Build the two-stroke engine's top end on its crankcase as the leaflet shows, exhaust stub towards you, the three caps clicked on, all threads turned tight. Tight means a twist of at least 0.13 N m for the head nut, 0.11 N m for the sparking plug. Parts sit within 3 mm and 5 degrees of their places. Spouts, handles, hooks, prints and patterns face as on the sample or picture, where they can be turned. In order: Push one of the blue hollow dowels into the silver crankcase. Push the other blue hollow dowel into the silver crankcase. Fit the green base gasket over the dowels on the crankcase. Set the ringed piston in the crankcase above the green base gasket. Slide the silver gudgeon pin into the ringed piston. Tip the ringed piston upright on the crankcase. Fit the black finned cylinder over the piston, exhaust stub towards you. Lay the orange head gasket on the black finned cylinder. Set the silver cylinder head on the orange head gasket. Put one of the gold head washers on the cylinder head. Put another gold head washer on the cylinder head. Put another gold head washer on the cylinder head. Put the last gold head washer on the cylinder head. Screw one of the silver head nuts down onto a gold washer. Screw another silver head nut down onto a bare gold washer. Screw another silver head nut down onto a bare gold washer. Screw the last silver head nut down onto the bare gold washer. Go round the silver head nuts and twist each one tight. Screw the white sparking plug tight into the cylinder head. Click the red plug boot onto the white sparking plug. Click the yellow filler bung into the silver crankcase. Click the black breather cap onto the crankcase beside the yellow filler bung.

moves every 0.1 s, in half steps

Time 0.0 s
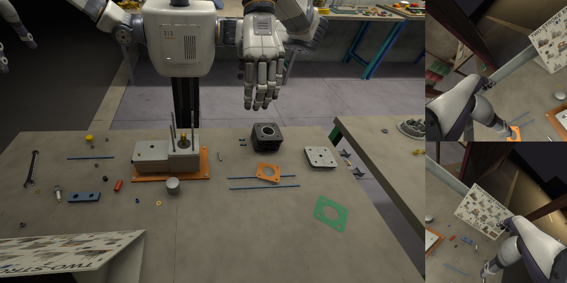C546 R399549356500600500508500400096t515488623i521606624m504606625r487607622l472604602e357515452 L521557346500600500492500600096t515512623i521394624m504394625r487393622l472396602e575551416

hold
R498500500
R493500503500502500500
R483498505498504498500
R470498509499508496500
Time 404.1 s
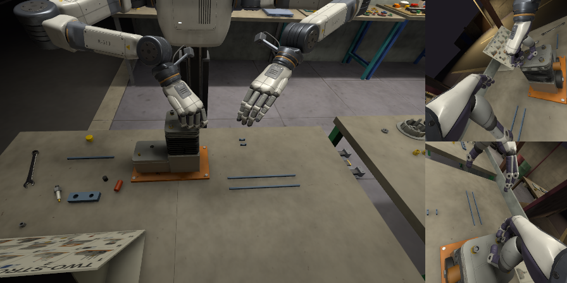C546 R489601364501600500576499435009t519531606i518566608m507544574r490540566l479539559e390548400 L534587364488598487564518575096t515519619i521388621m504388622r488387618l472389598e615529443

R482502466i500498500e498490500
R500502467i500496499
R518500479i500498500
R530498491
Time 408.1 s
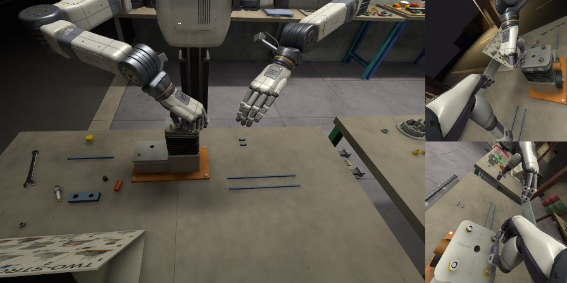C546 R489602359501600500600500492008t517531606i518563608m507544574r490540566l479539559e393550398 L534588364489598487564518575096t515519619i521388621m504388622r488387618l472389598e615529443

R504500503500462500500
R502500502500462500500
R504500503500462500500
R504500503500462500500
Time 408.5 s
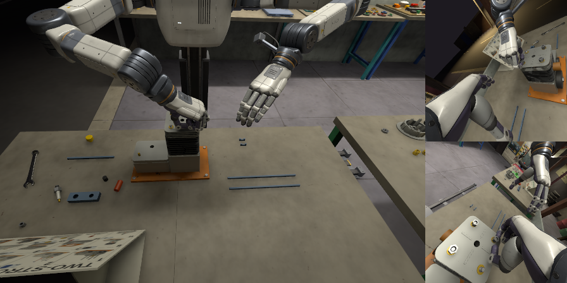C546 R490602360501600500598499520008t517531606i518563608m507544574r490540566l479539559e398552396 L534588364489598487564517575096t515519619i521388621m504388622r488387618l472389598e615529443

R504500503500462502500
R502500502500462502500
R502500502500462500500
R504502503500464500500
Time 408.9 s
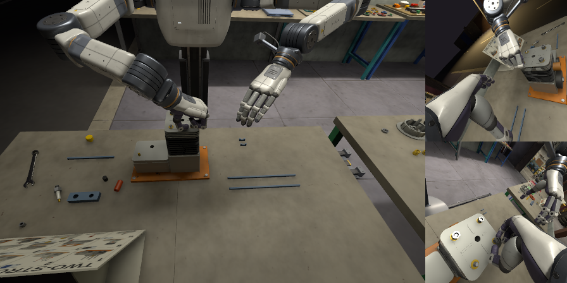C546 R490602360500600500589500546008t517531606i518563608m507544574r490540566l479539559e404553394 L534588364489598487564518575096t515519619i521388621m504388622r488387618l472389598e615529443

R504500503500464500500e532492490
R504500503500462500500
R504500503500462500500
R504500503500464500500
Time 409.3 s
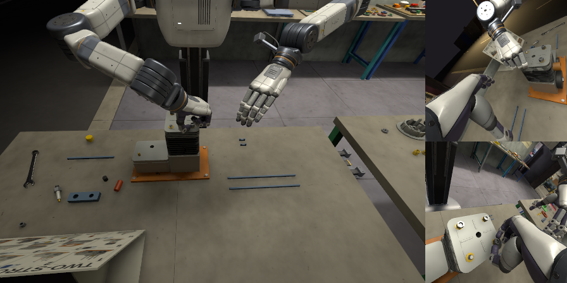C546 R491602361501600500573499569008t517531606i518563608m507544574r490540566l479539559e412552392 L534588364489598487564518575096t515519619i521388621m504388622r488387618l472389598e615529443

R502500502500478502500
R500500500
hold
R498500500500500500500
